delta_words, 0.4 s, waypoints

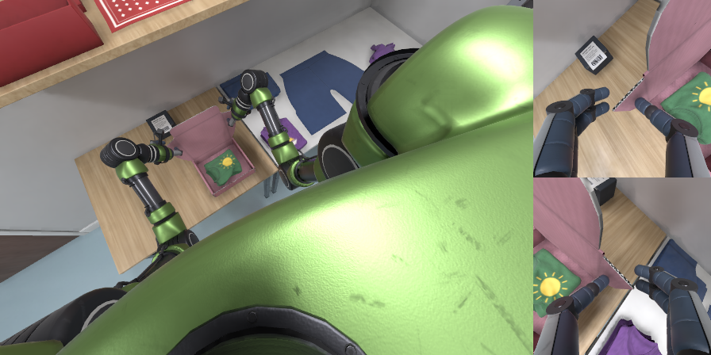R -164 674 525, -49 78 39, 21 -33 92, 35, tips 0 -27 146, 12 25 146, -12 26 146. L -411 674 355, -20 78 59, 93 34 -13, 34, tips 0 26 145, 12 -26 146, -12 -25 146. Base. Camera 1709, 0 95 31, 100 0 0

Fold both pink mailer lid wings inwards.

R left 21 near 13 tipnear 3 cw 3 tipleft 1 close 1t500500500i500500500m500500500 L right 18 away 13 ccw 4 tipright 4 close 1t500500500i500499501m500500500 B500500500
